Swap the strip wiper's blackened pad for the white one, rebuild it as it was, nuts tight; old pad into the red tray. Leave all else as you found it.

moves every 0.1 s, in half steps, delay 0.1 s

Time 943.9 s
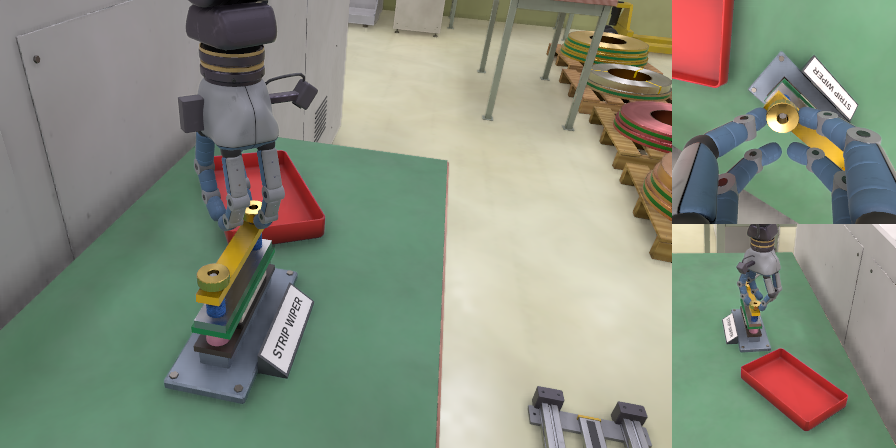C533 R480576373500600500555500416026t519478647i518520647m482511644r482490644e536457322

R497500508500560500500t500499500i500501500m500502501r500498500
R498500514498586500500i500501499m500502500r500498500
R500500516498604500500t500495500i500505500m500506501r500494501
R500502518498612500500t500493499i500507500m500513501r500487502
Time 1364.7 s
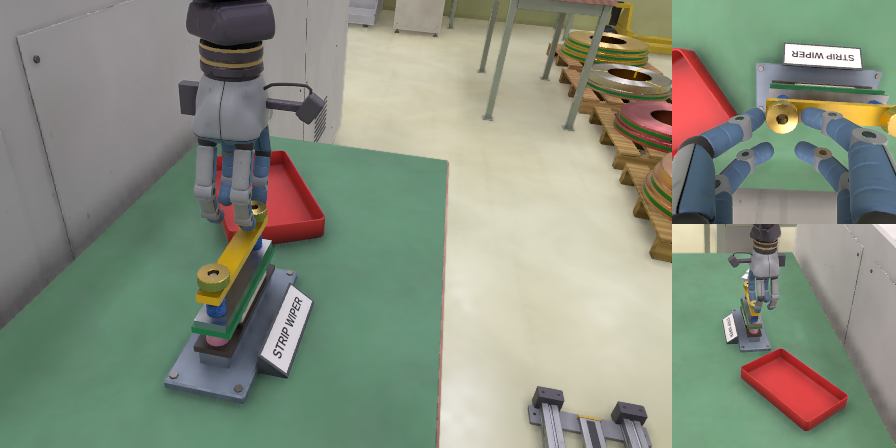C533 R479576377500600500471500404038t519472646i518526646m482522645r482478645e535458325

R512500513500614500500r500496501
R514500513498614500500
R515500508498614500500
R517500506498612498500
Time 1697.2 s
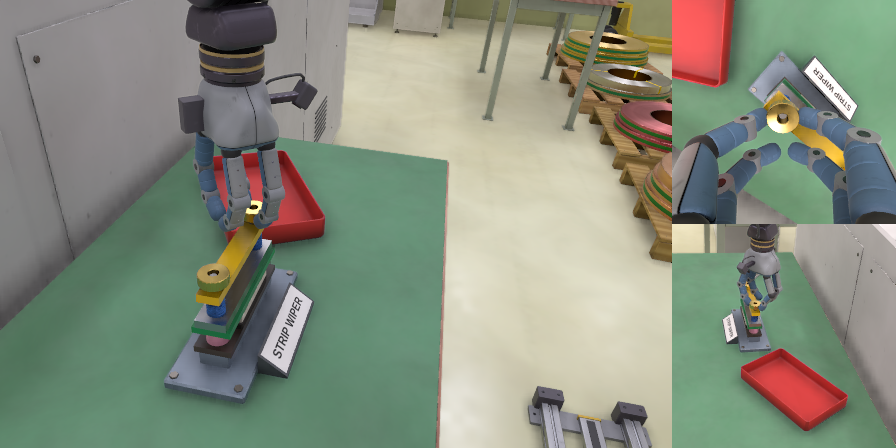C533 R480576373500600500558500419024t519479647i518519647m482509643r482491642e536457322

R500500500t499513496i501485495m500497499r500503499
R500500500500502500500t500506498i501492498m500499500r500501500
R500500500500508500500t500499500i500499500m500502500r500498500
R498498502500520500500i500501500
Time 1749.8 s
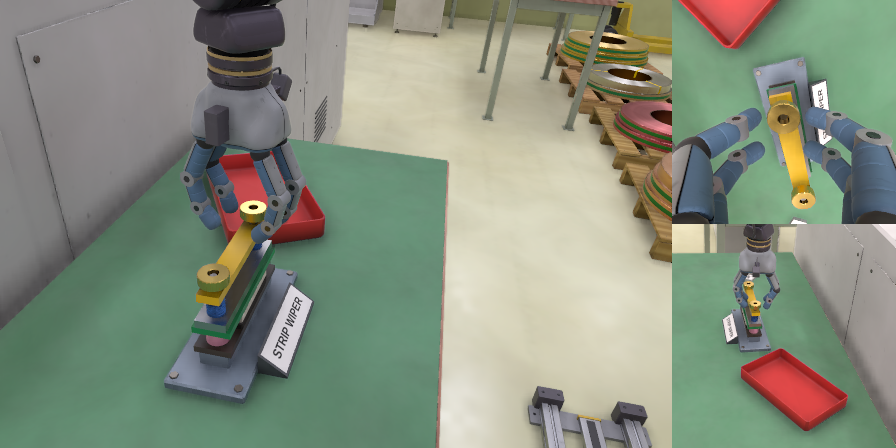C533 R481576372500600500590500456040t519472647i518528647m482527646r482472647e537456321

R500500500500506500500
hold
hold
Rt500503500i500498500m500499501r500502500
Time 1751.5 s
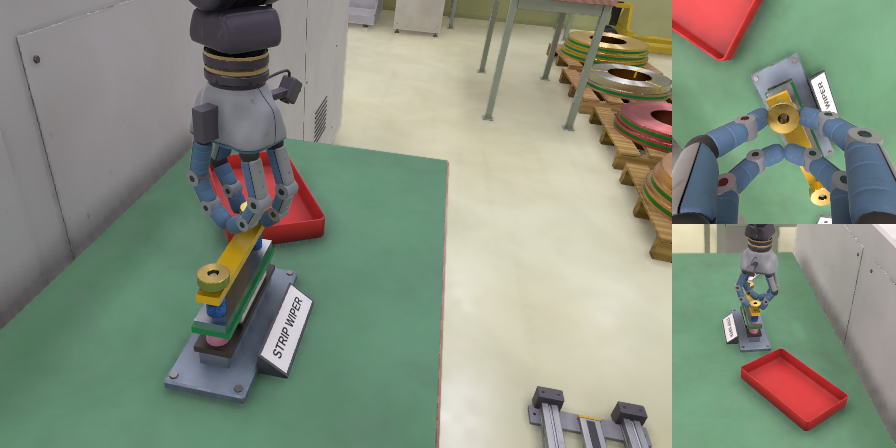C533 R481576372500600500586500448024t519480647i518520646m482506642r482493641e537456321

R510500497500438500500t500512496i500485495r500501500
R514500496500414500500t499510497i500487496m500502501r500498501
R516500498500394500500t499509497i500488496
R516500502502384500500i500489497m500504502r500497502
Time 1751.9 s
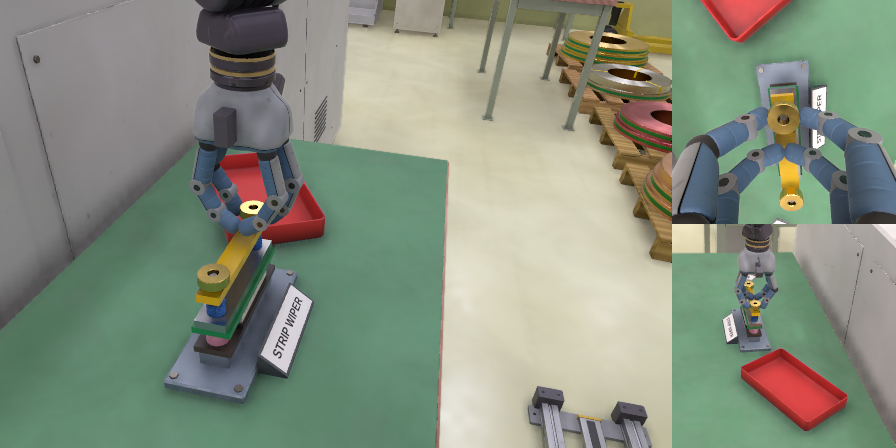C533 R483576372500600500600500494024t520480647i518520647m482507642r482492642e538455321

R517498504502382500500t499508497i500491497m500504501r500496501
R515498508500380502500t499506498i500492498m500505502r500495502
R515500510500380500500
R510500515502382500500t500504499i500492498m500503501r500497501
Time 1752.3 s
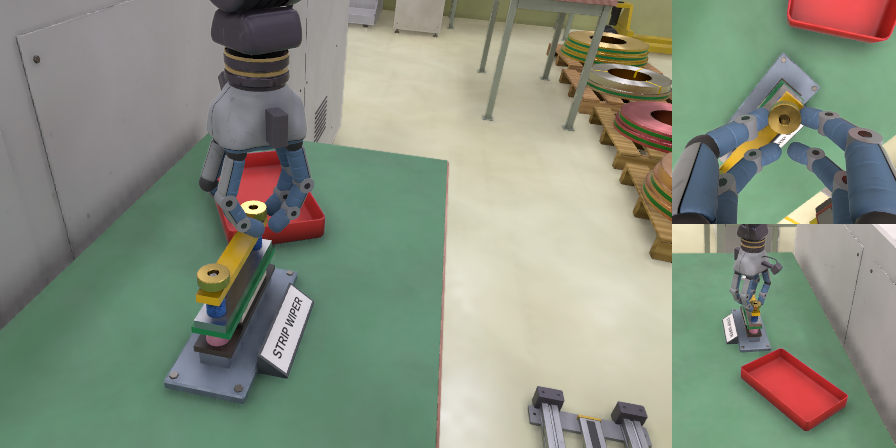C533 R486576372500600500572500569025t519481647i518522647m482512644r482488644e540455321

R506500517502382500500t500505498i500491497m500501500r500499500
R504500518500380500500t500504499i500492498m500502501r500498501
R500500518500380500500
R498500516500382500500t499506499i500491498m500499500r500501500
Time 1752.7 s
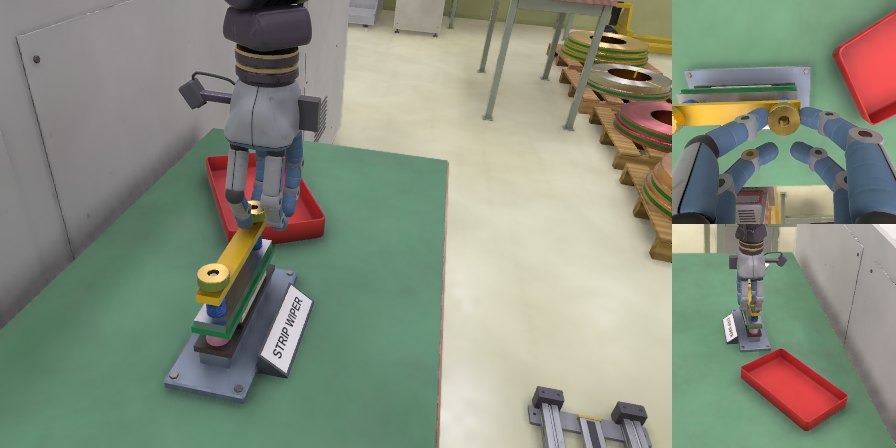C533 R487576376500600500498500600025t519480647i518521647m482514645r482486645e540455323

R494500517500382500500m500499499r500501499
R492500515502382500500i501492497m500500499
R489500513502380502500
R485500508500380502500t500505498i501494498m500502501r500498501
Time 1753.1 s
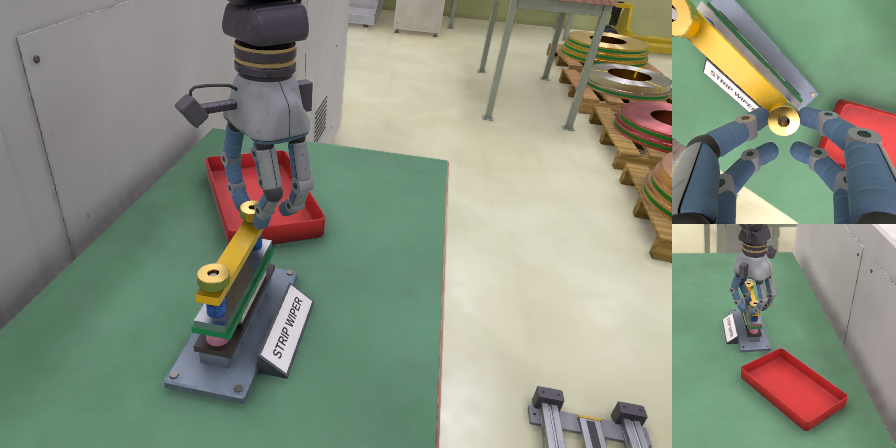C533 R486576379500600500425500566025t519480647i518521647m482514644r482487644e539457325

R483500508500382500500
R482500504502382500500
R482498500502382500500
R481498496502382502500t499506498i501493498m500499499r500501499
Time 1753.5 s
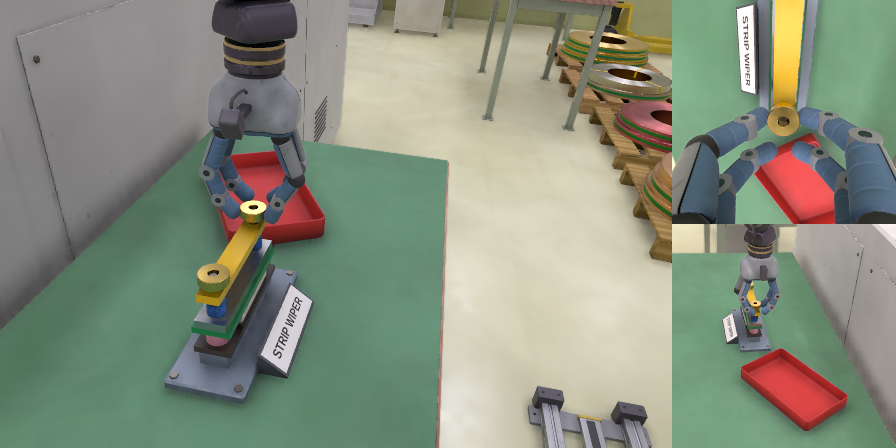C533 R483576380500600500401500490025t519480647i518521647m482515645r482485645e537458326

R483500492500382500500i501494498
R485500490502380500500t499507498i501493498
R486500485502380500500t499509497i501491497m500497499r500503499
R492498483500382502500t499507498i501492498m500499500r500501500
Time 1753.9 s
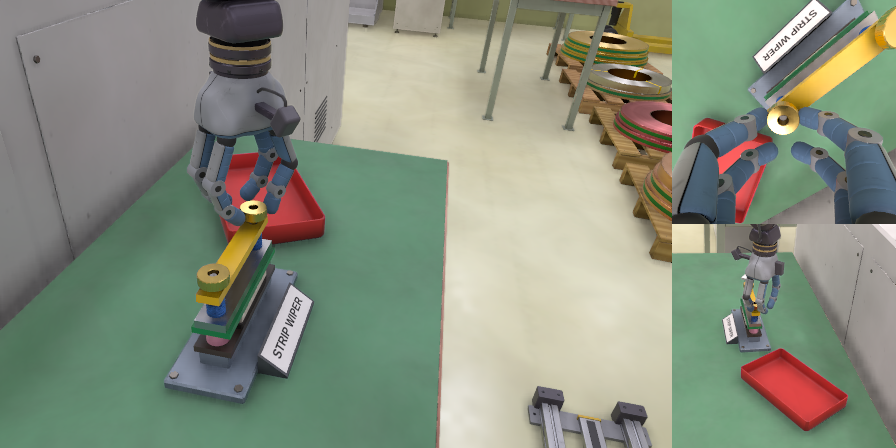C533 R480576378500600500441500420025t519479647i518521646m482514644r482486644e535458325

R492500483500382502500t499509497i501491497m500497499r500502499
R498500482500382500500t500510497i501489497m500497499r500503499
R500500482502386500500t500508497i501491497m500499500r500501500
R504500483500404500500t500507498i501493498m500502501r500498501
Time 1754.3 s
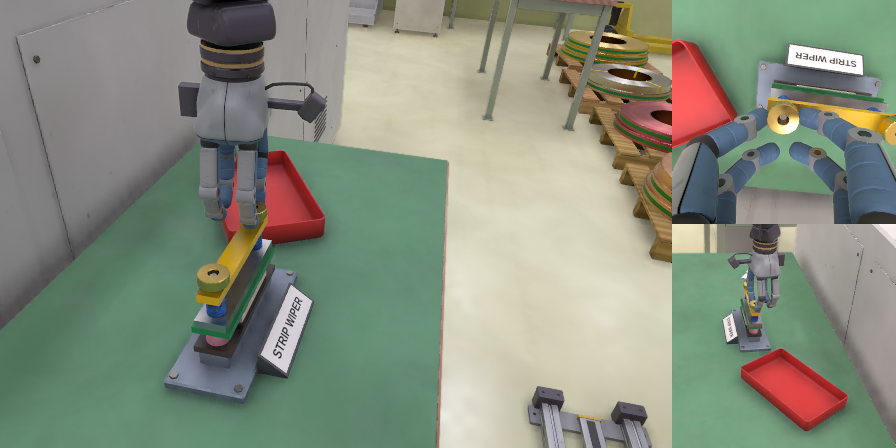C533 R479576375500600500518500402024t519480647i518520646m482511644r482489643e535457323

R505500487500428500500i501493498m500502501
R501500494500460500500t499509497i501492497m500501500r500499500
R502500498t499507498i501494498m500502500r500498500
Rt499508498i501493498m500501500r500500501
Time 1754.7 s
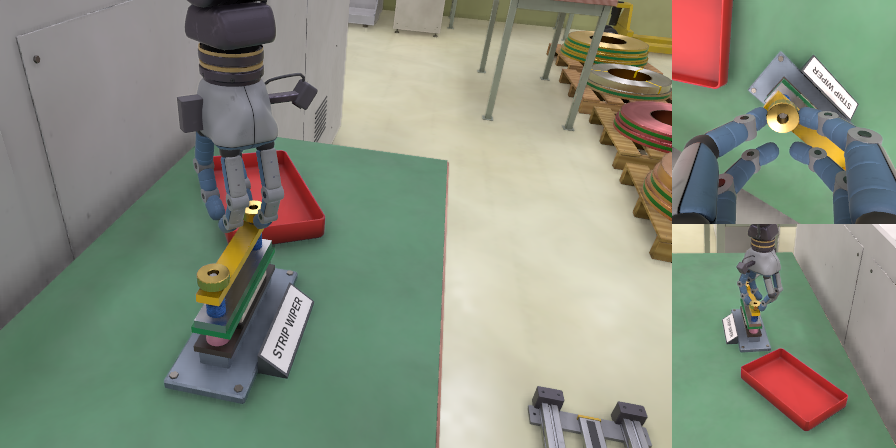C533 R479576373500600500557500418025t519479647i518520646m482513644r482487644e536457322

Rt499509497i501490497m500498499r500502499
Rt500508498i501492498m500497499r500503499
R500500500500506500500t500502499i500497499m500499500r500501499
R498500500500514500500t500499500i500501500m500502500r500498500
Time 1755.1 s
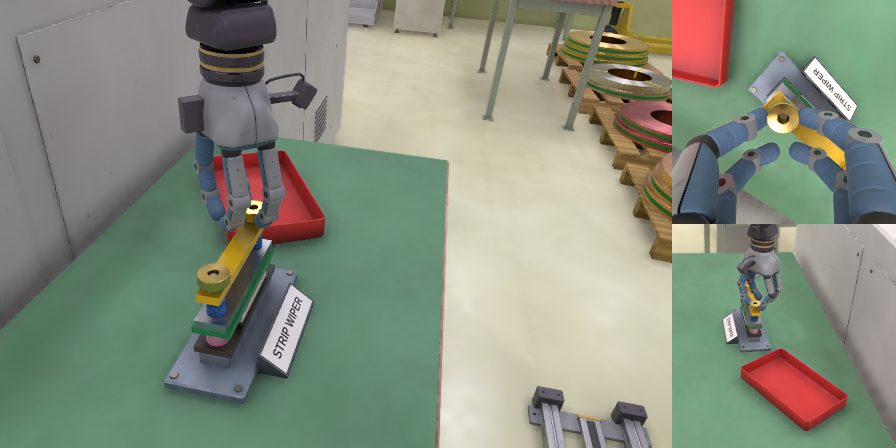C533 R480576373500600500558500418025t519479647i518520646m482512644r482488644e536457322

R498500504500528500500m500503501
R497500506500544500500t500499500i500501500r500497501
R497500510500572500500i500501500m500503501r500497501
R498500514498596500500t500497500i500503500m500504501r500496501
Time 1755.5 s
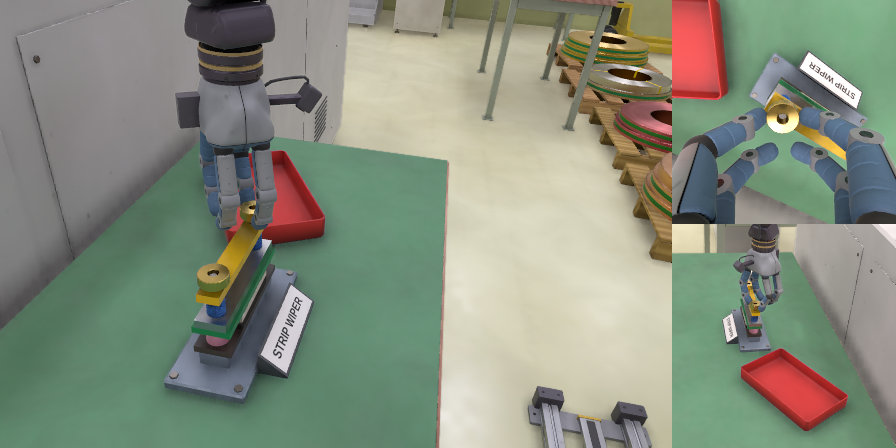C533 R479576374500600500529500404029t519477647i518522646m482514645r482485644e535457323

R500500516498608500500t500494499i500507500m500510501r500491501
R502500516498610500500t500494499m500511501r500490501
R506500515500610500500t500497499i500504500m500509501r500491501
R508500515500610500500m500506501r500494501
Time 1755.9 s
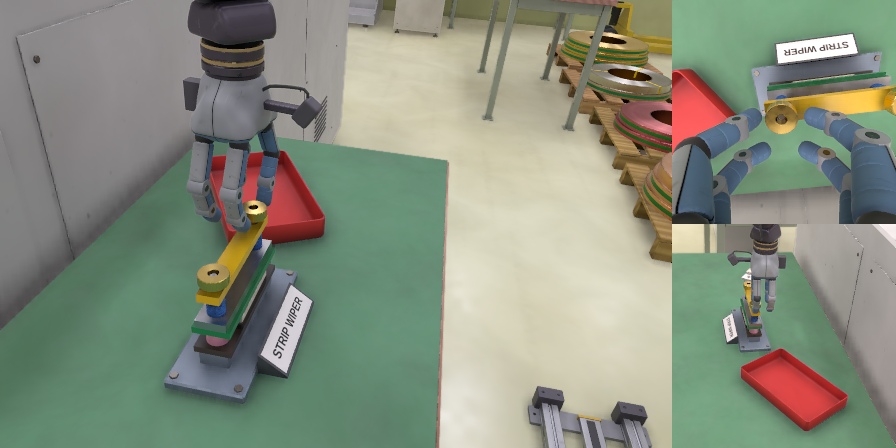C533 R479576378500600500454500411041t519471646i518528647m482525646r482476645e535458325

R512500513500612500500r500496501
R513502511498612500500
R515500508498612500500
R517500504498610498500
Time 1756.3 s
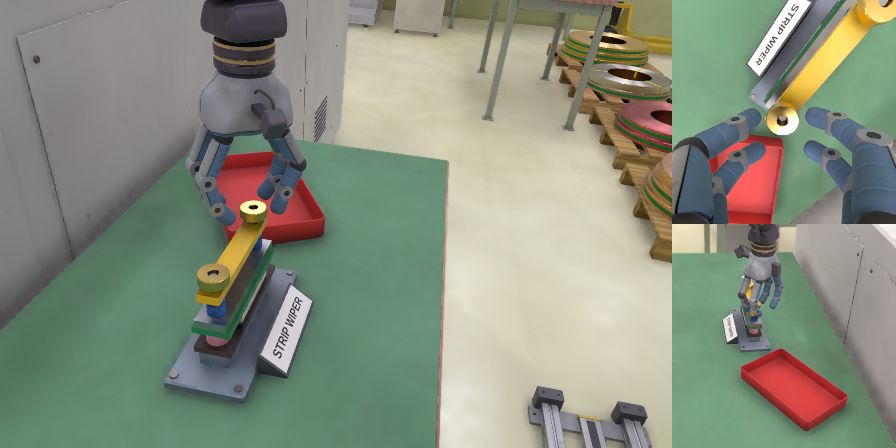C533 R482576380500600500405500469040t519472646i518528647m482527646r482473646e537458326

R518500502500610498500
R516502498500610500500
R515500494500612500500
R515500492498612500500
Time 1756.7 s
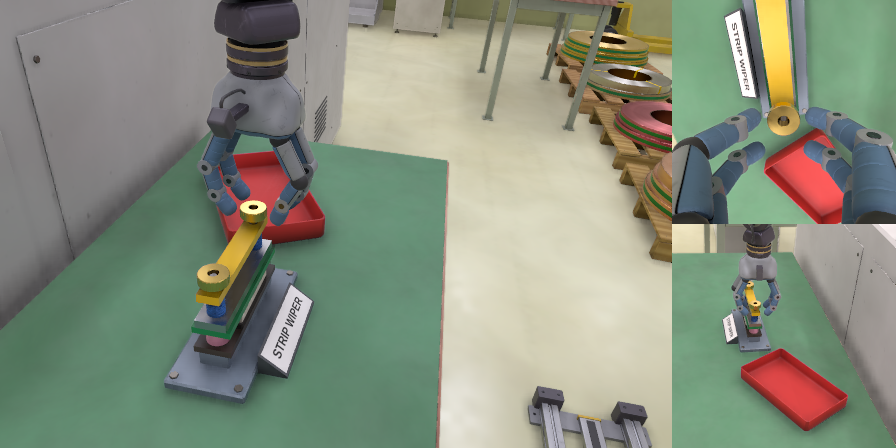C533 R485576380500600500410500545040t519472646i518528647m482527646r482472646e538457325

R513500490498612500500
R509500489500604500500
R505500491500568500500
hold
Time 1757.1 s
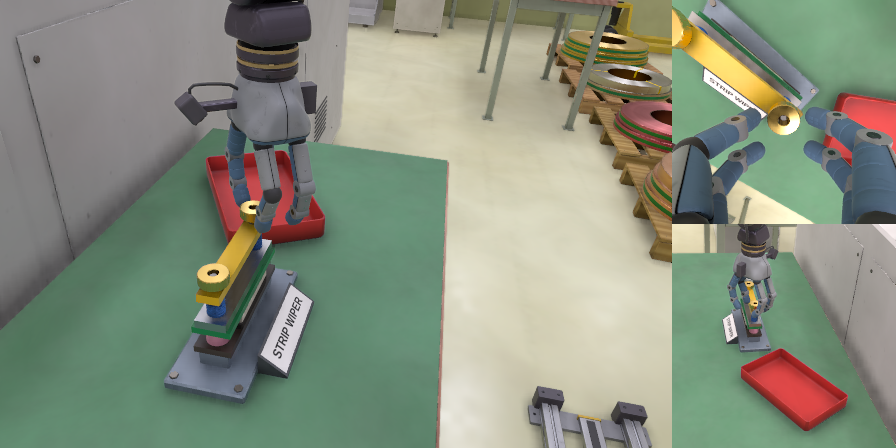C533 R487576378500600500458500591040t519472646i518528647m482527646r482472646e540456324

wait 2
Rt500501500i500498500m500499500r500501500
Rt500504500i500495500m500495500r500504500
Rt500508500
Ri500495500m500495500r500504500
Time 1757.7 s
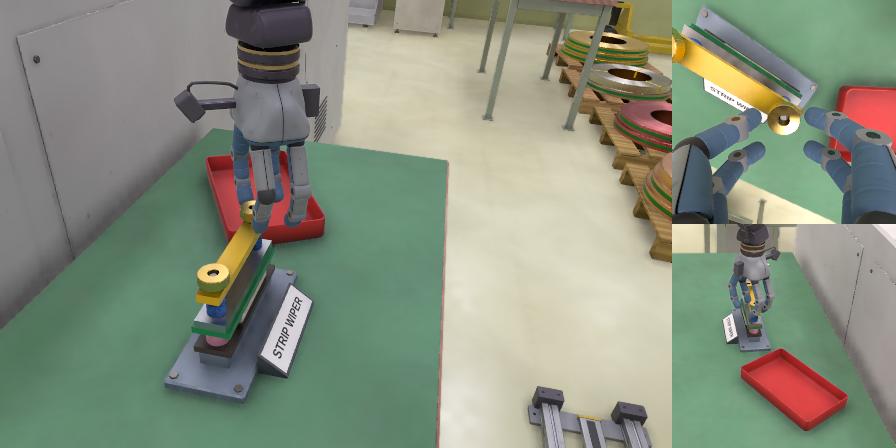C533 R487576378500600500459500591036t519474646i518525647m482525646r482474646e540456324

Ri500495500m500495500r500504500
Rt500499500i500495500m500495500r500504500
Ri500499500r500504500
Rt500502499i500497499m500498499r500502499
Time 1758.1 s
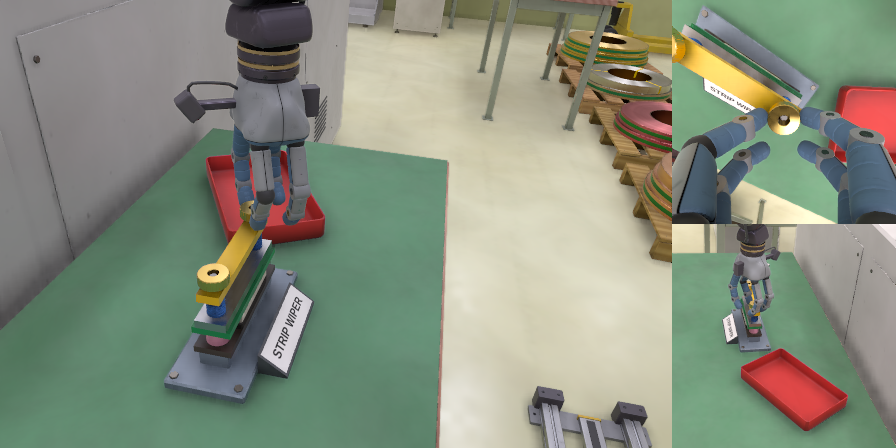C533 R487576378500600500459500591028t519478646i518522647m482520646r482479646e540456324

Rt500507498i500492497m500494498r500506498
hold
Rt500505499
R500500500500490500500t500505499i500492498
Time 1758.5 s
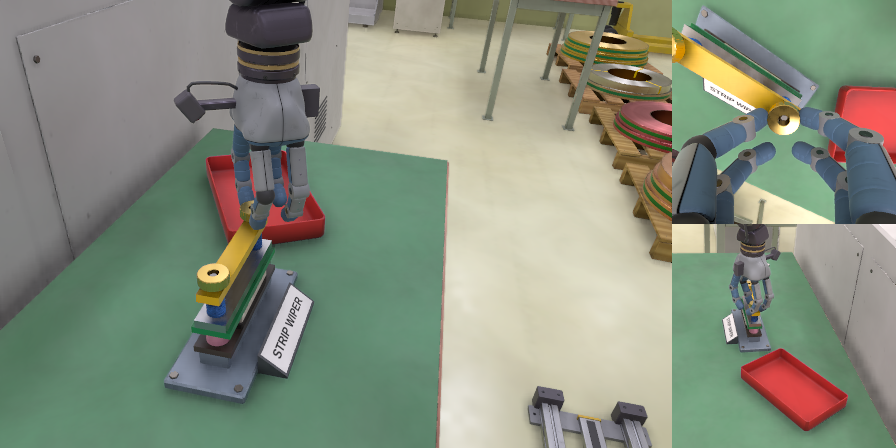C533 R487576378500600500459500591026t519479646i518521646m482514645r482484645e540456324

R498498502500478500500
R496498504500458500500i500491498m500499500r500501500
R495500507500440500500t500506498i500489497m500497499r500503499
R491500509500416500500t500505499i500491498m500499500r500501500
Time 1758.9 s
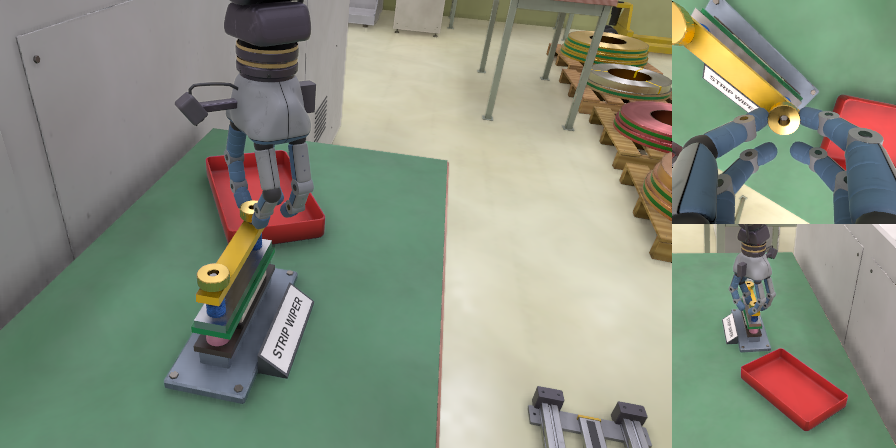C533 R487576379500600500437500577025t519480646i518521647m482513644r482486644e539456324

R487500510502398500500t499506499i500490497m500499500r500501500
R485500508502386500500t499507498i500488496m500498499r500502499
R485500506502384500500t499509498i500487496m500496499r500504499
R484500502500386500500t500507498i500490497m500499500r500501500
